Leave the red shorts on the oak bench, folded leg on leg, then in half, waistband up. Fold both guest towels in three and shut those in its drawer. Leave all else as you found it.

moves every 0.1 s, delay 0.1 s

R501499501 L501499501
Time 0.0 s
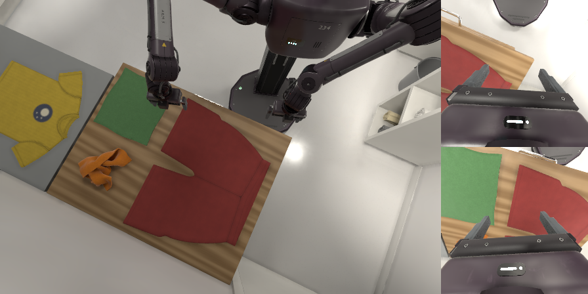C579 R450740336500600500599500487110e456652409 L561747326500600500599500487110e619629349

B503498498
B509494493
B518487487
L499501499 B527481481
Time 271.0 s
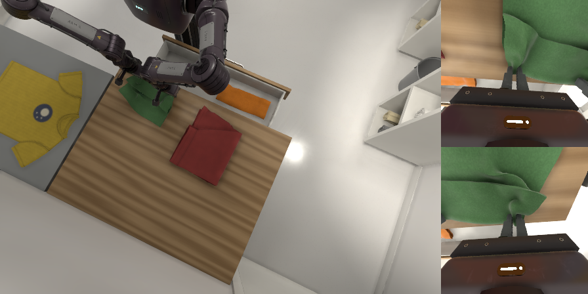C579 R405785390506599513409500542008e346669397 L442786369506599513409500542008e492672336

R500500501500500500514 L500500501500500500514
hold
hold
R499499501 L501499501
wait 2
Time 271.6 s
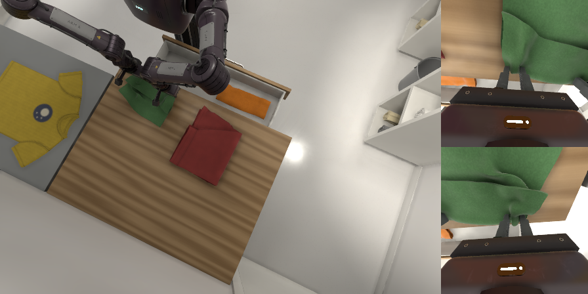C579 R405785390506599513409500542022e346669397 L442786369506599513409500542022e492672336

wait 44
R500499501500500500514 L501499500499500500514
R498498502 L503498499
R497496503500500500520 L504496499500500500520
R496493503 L504492500
R497488502499504501500 L502487500500497500500
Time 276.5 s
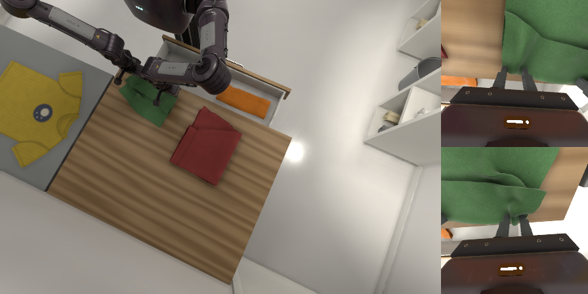C579 R404785391506599513409500542026e345668398 L443785368506599512409500542039e493672336

R497482500499510502500 L501483499498492499500
R497480499499514502500 L500481498498488499500e506487504
R496482499499516503500 L500481498498487499500
R497485499499516503500e496489507 L499484497498487499500
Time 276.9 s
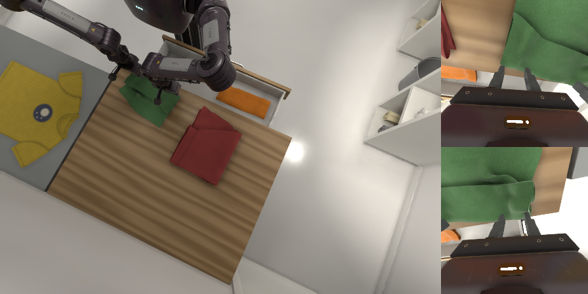C579 R403778390505599511416499554042e343664402 L443778367505599511405501532042e497667338

R497488499500516502500 L499489497498487499500
R496491498499516502500 L499492496497487500500
R496493498499516502500 L498493495497487500500
R496494498499516502500 L497493495498487500500
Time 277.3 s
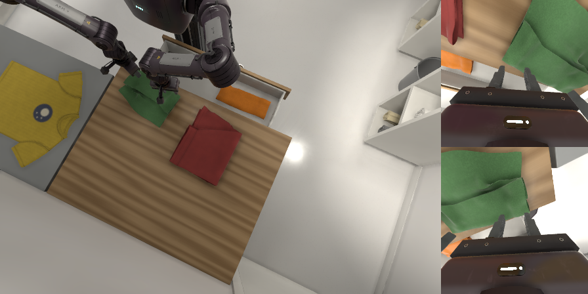C579 R401772389504600508434497575042e340661405 L443772365503600508400503509042e500664339

R495494498498516502500 L497494494498487500500
R495494497498515502500 L498495494497487500500
R495495497498516502500 L497495494497487500500
R495496497498516502500 L497495493498487501500
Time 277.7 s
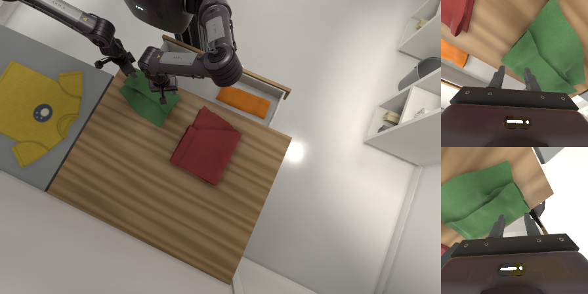C579 R399770388503600505454497589042e338661408 L441770362502600505401503489042e501664339

R495496498498516502500e498498503 L497496492498488501500
R495496497498516501500e498497504 L497496492497488500500
R494497497498515501500 L496496492497487500500
R494498498499515501500 L496497492498487500500
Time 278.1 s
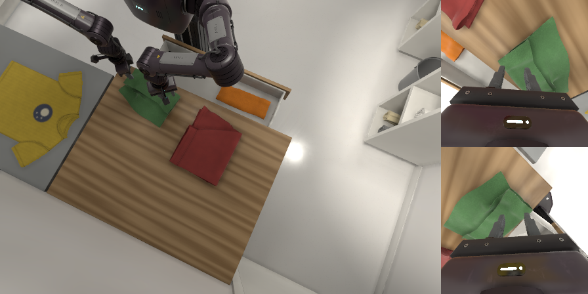C579 R397768386501600502475499597042e337660409 L440768358501600502404501472042e502664339

R495498498499516501500 L496498493499488500500
R495498497499516501500 L496499493499488501500
R496499497500516501500 L497499493499488501500e499501500
R496499497500516500500 L497499492500488500500e497499500
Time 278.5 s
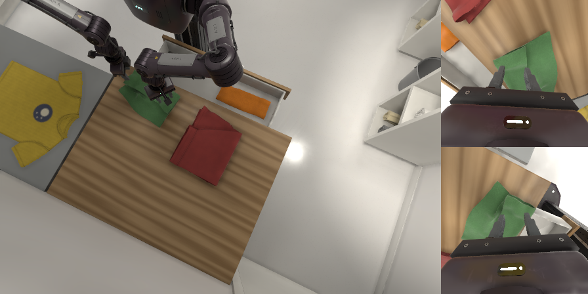C579 R394768385500600500499500600042e335661410 L438768355500600500411500454042e502665339

R496500497500516500500 L497500492500488500500
R495500497500516500500 L496500493500488500500
R496500496500516500500 L496500493500489500500
R496501496500516500500 L496501492500489500500
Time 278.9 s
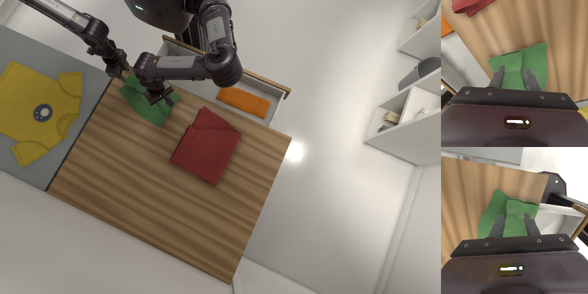C579 R392768383500600500524500597042e334662411 L436768351500600500421500438042e501665339

R496502497500515500500 L496501491500488500500
R496501497500515500500e499502501 L496501492500488500500
R496501497499516500500e500501501 L495502492500489500500
R496502496499516500500 L495502491499489500500
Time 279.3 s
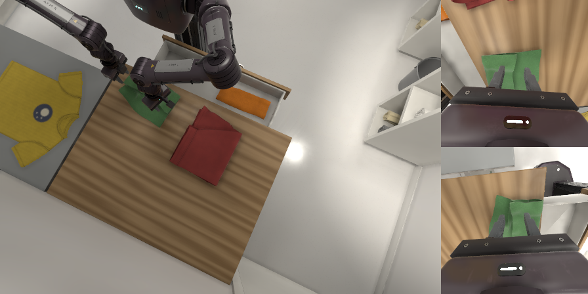C579 R390768381500600500546499589042e333664412 L434768347500600500434500425042e500666338

R495503496500516500500 L495502491499489500500
R496503496500515500500 L495503492500490500500
R497503497500513500500 L496503493500491500500
R498502498500511500500 L497502495500493500500
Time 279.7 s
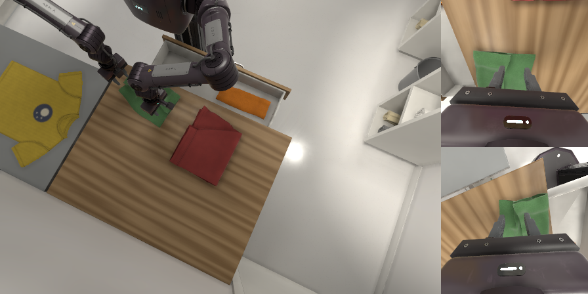C579 R388770379500600500566500575042e332666412 L432770343500600500447500415042e498668338

R498501498500508500500 L498501496500494500500
R499501499500505500500 L499501498
hold
hold
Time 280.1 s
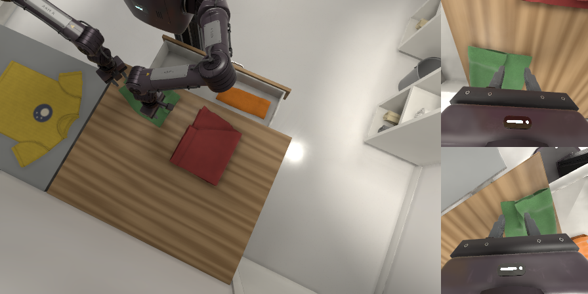C579 R387771377500600500575500566042e331667412 L431771340500600500454500411042e497669337

hold
L501499501
hold
R501499501 L501499501
L501499501
L501499501
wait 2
R500500500500503500500 L500499500
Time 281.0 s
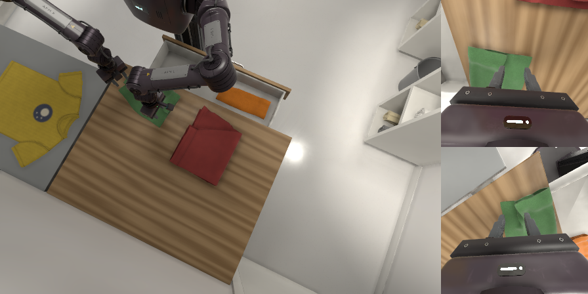C579 R387771377500600500576500566042e331667412 L431771340500600500454500411042e498669337

R500500499500507500500 L500500499
R499501499500511500500 L499501499500502500500
R498501498500514500500 L499502498e496498500
R498502497500515500500 L498503498500502500500
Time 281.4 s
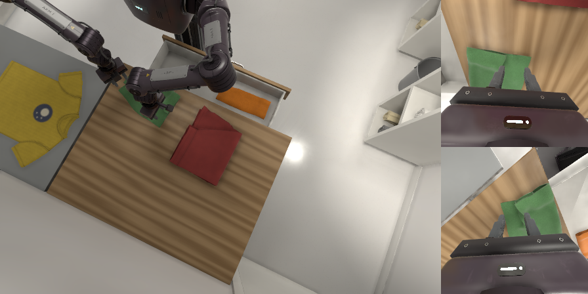C579 R387771376500600500585499553042e331668412 L431771339500600500453500412042e497669337

R499503498500515501500e501502497 L498503498499502500500
R499504498500515501500 L499504498499502500500
R499504498499515500500 L499505498500502501500
R499505498499515500500 L499506498
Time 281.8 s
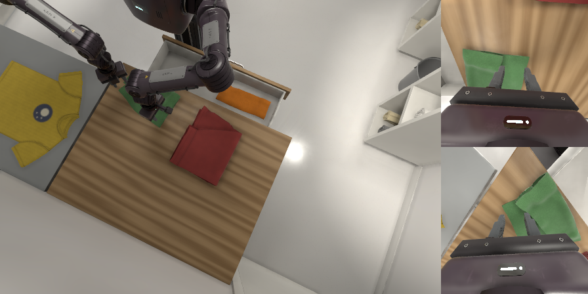C579 R386773375500600500594500535042e331669411 L430773338500600500450500413042e496669337

R499505498500516500500 L499507498500501500500
R499506498500516500500 L499507498
R499507498500515500500 L499508498500501500500
R499508498500515500500e502505496 L500508499
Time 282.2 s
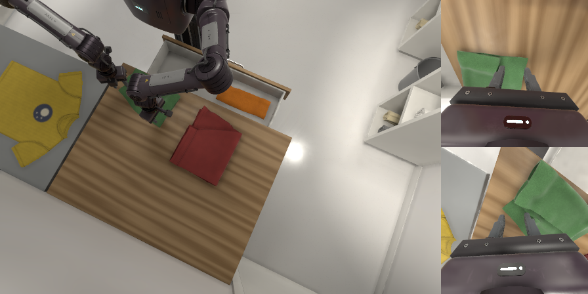C579 R385776374500600500599500511042e331673411 L429776337500600500449500414042e495671337

R500509499500515500500 L500509499
R500512499500515500500 L499511499
R499516499499514500500 L499514500
R499518500499509500500 L500516500
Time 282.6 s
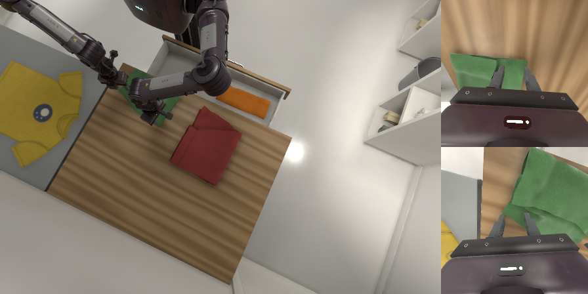C579 R385781373500600500599500488042e331676409 L429781336500600500448500414042e493674336

R500517500 L500515500
R500513500 L501512501
R500510502500500500500 L501509501
R501505501 L501505501
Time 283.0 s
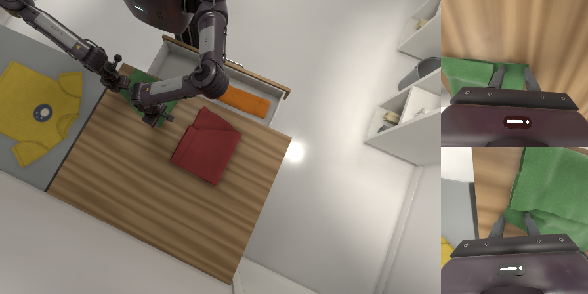C579 R384788372500600500598500483042e331681408 L429788336500600500449500414042e491678335

R501502501500500500497
hold
hold
R501502501500500500496
R501502501500500500509
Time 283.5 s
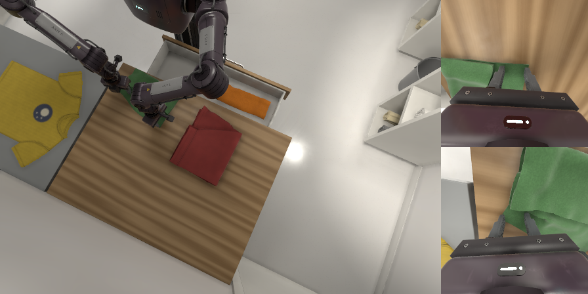C579 R385788372500600500598500482042e331682408 L429788336500600500449500414042e491678335

hold
hold
R500502502501500500496 L500501501500500500495
hold
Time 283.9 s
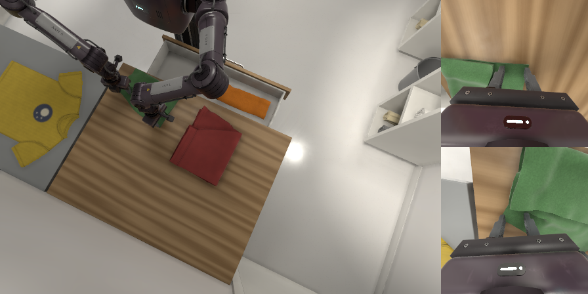C579 R385788372500600499598500482040e331682408 L429788336500600500449500414042e491678335

hold
hold
hold
hold
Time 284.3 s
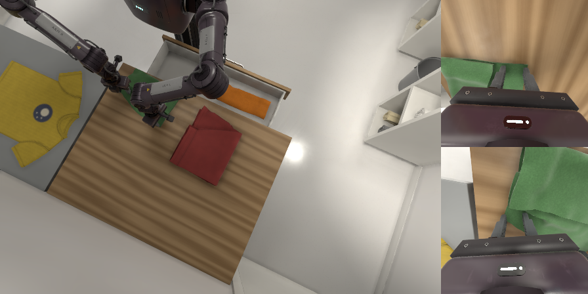C579 R385788372500600500598500482034e331682408 L429788336500600500449500414037e491678335

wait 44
R501502501500499500495 L501502502500500500495
R502502501 L502502503
R503502501500500500490 L502501504500500500490
R503502501 L502502504
R503502501500500500496 L503502504500500500490
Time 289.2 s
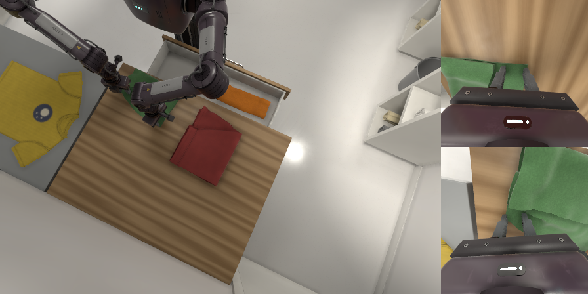C579 R385788372500600500598500482024e332682408 L429788336500600500449500414037e492678335

R504502501 L503501504500500500494
R504502501500500500495 L503502504500500500490
R504502501 L503502504
R503502501500500500492 L503501504500500500491
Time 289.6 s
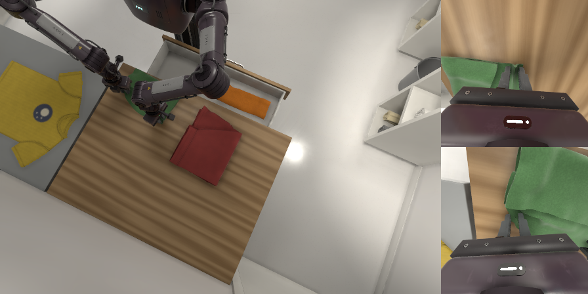C579 R386788372500600500598500482016e332682407 L430788337499600500449499414017e493678335

R504502501500500500492 L503502504500500499492e497498500
R504502501e505500495 L503502504500500500495
R506502501501499500495e505498494 L504501506
R506502500 L504502506
